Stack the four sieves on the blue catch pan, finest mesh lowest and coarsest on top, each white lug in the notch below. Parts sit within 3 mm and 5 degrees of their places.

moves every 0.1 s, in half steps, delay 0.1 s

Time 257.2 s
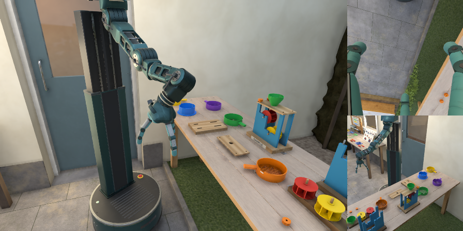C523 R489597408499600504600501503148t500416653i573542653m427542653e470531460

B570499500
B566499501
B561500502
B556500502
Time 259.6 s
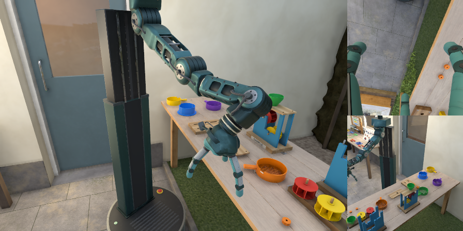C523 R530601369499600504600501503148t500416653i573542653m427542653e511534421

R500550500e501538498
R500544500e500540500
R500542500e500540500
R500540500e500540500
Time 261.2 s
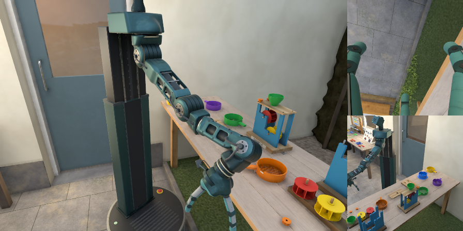C523 R530636369499600504600501503148t500416653i573542653m427542653e511569421

R500500500
hold
hold
R510500506503494499500
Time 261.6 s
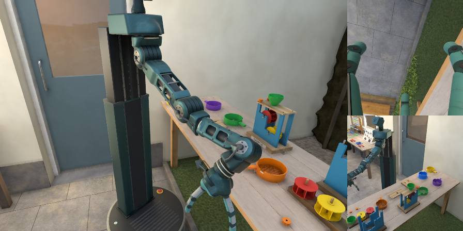C523 R530636369499600504600501503148t500416653i573542653m427542653e511569421

R522498515503486499500
R540496529505470498500
R556494544510456497500
R575492560512440496500
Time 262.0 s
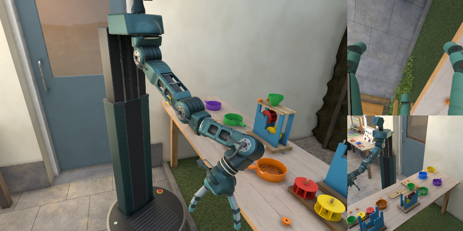C523 R534636372500600506599499514148t500416653i573542653m427542653e512571423

R588492572513428494500
R589494580511420494500
R588494582510418496500
R584496585509416495500
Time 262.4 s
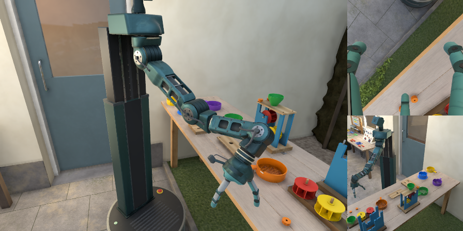C523 R551634386498599514581493558148t500416653i573542653m427542653e519577434

R582496586509414495500
R577496587507414494500
R577496587507412494500
R575498588506412491500
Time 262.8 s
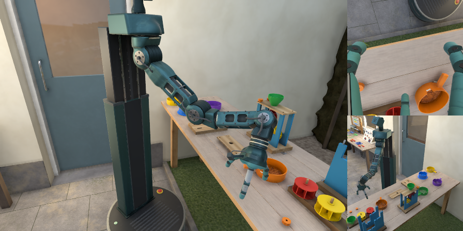C523 R568633404491598517532487594148t500416653i573542653m427542653e524583446

R575498588504410491500
R573502587501410492500
R576506584499410491500
R581514573496414488500
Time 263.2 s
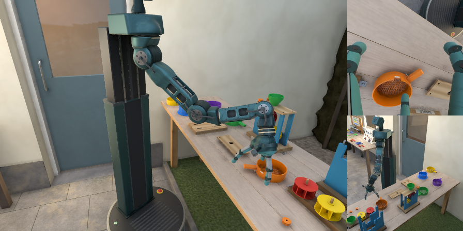C523 R584633422487598511468485594148t500416653i573542653m427542653e526587457

R587520558496418483500
R583528535497432481500
R572528518497450481500
R552524505498470484500
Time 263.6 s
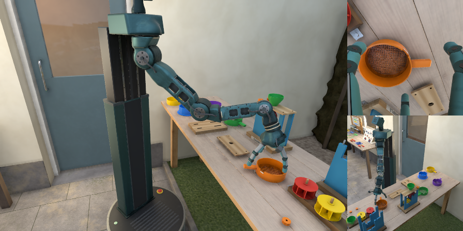C523 R601637434492600502421493561148t500416653i573542653m427542653e529586464

R532516500500484489500
R513508499500494494500
R504502500
hold
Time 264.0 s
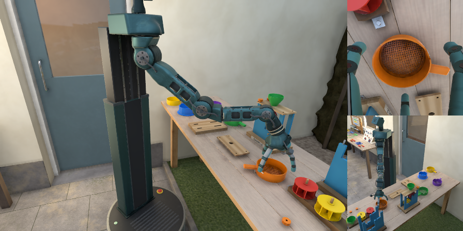C523 R609640435500600500412500548148t500416653i573542653m427542653e531584463

R501500498500500500500
hold
hold
R503504510500498500500t500503500i498499500m502499500
